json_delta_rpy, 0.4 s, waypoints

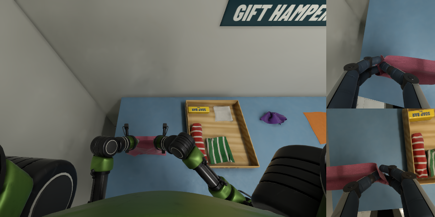R 310 -3 276, 37 -1 -93, 0 -100 1, 0, tips 0 -5 143, 12 6 145, -12 5 144. L 308 179 275, 36 17 -92, 7 -99 -15, 0, tips 0 6 143, 12 -7 145, -12 -7 145. Base. Head 0 60. Camera 95 0 990, 50 0 -87, 0 -100 0

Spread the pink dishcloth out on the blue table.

{"right": {"position": {"x": -19.9, "y": 0.0, "z": -12.5}, "rotation": {"roll": -0.1, "pitch": 1.5, "yaw": 0.1}, "thumb": {"thumb_x": 0.0, "thumb_y": 7.5, "thumb_z": -3.4}, "index": {"index_x": 0.0, "index_y": -6.2, "index_z": -2.8}, "middle": {"middle_x": 0.0, "middle_y": -5.3, "middle_z": -2.4}}, "left": {"position": {"x": -20.0, "y": 0.4, "z": -12.3}, "rotation": {"roll": 2.0, "pitch": 1.4, "yaw": 0.3}, "thumb": {"thumb_x": 0.0, "thumb_y": -4.6, "thumb_z": -2.0}, "index": {"index_x": 0.0, "index_y": 3.3, "index_z": -1.0}, "middle": {"middle_x": 0.0, "middle_y": 3.3, "middle_z": -1.4}}, "base": {"forward": -0.3, "left": -0.1, "turn_left": 0.0}, "head": {"pan": -0.1, "tilt": 0.0}}
